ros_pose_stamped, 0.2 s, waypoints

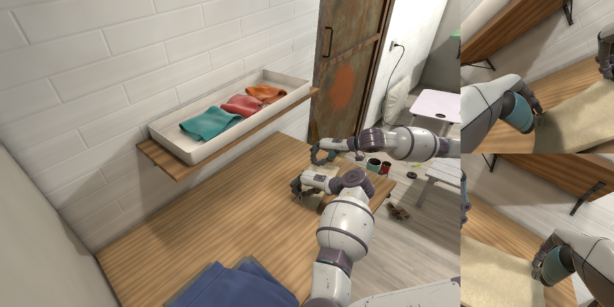R 820 30 42, 32 23 -92, 87 32 38, 3, tips 21 47 153, 30 70 154, 5 72 154. L 720 224 51, 38 8 -92, -83 -41 -38, 4, tips 21 -46 153, 29 -70 154, 6 -71 154. Base. Camera 216 791 844, 70 -36 -61, -53 -84 -11
right_pose: {position: {x: 0.8199, y: 0.0305, z: 0.0423}, orientation: {x: 0.554, y: 0.809, z: 0.186, w: 0.067}}
right_gripper: {position: 0.0030}
right_thumb: {thumb_x: 0.0213, thumb_y: 0.0475, thumb_z: 0.1527}
right_index: {index_x: 0.0297, index_y: 0.0700, index_z: 0.1542}
right_middle: {middle_x: 0.0055, middle_y: 0.0717, middle_z: 0.1543}
left_pose: {position: {x: 0.7202, y: 0.2244, z: 0.0512}, orientation: {x: -0.829, y: 0.524, z: -0.143, w: 0.137}}
left_gripper: {position: 0.0037}
left_thumb: {thumb_x: 0.0214, thumb_y: -0.0465, thumb_z: 0.1526}
left_index: {index_x: 0.0294, index_y: -0.0703, index_z: 0.1544}
left_middle: {middle_x: 0.0058, middle_y: -0.0709, middle_z: 0.1542}
base: {forward: 0.0000, left: 0.0000, turn_left: 0.000}

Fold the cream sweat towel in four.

right_pose: {position: {x: 0.8217, y: 0.0318, z: 0.0423}, orientation: {x: 0.554, y: 0.809, z: 0.187, w: 0.068}}
right_gripper: {position: 0.0113}
right_thumb: {thumb_x: 0.0213, thumb_y: 0.0425, thumb_z: 0.1537}
right_index: {index_x: 0.0297, index_y: 0.0720, index_z: 0.1552}
right_middle: {middle_x: 0.0055, middle_y: 0.0727, middle_z: 0.1553}
left_pose: {position: {x: 0.7220, y: 0.2257, z: 0.0502}, orientation: {x: -0.829, y: 0.524, z: -0.144, w: 0.137}}
left_gripper: {position: 0.0114}
left_thumb: {thumb_x: 0.0214, thumb_y: -0.0425, thumb_z: 0.1536}
left_index: {index_x: 0.0303, index_y: -0.0733, index_z: 0.1544}
left_middle: {middle_x: 0.0058, middle_y: -0.0729, middle_z: 0.1542}
base: {forward: 0.0002, left: 0.0001, turn_left: 0.000}
